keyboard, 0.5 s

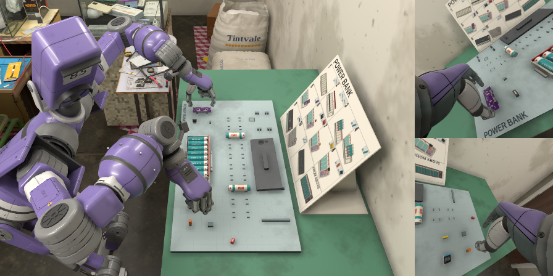R -32 796 610, 0 100 1, 74 1 -67, 24, tips 15 20 124, 15 74 126, 6 44 75, -10 40 66. L -28 864 1114, 0 100 -1, -100 0 1, 43, tips 15 -7 125, 15 -86 126, 6 -44 75, -10 -40 67. Base. Camera 911, -1 68 73, 100 1 0

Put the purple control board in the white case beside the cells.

R> d2 r7 s53 q39 x1 L> x1
